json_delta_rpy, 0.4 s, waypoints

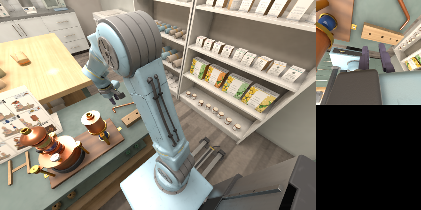R 481 33 179, -4 -10 -99, 54 -84 6, 22. Base. Camera 0 134 644, 51 -43 -75, -65 -76 0

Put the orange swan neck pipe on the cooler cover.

{"arm": {"position": {"x": 40.8, "y": -130.6, "z": -82.6}, "rotation": {"roll": -1.6, "pitch": 5.7, "yaw": 26.3}}}
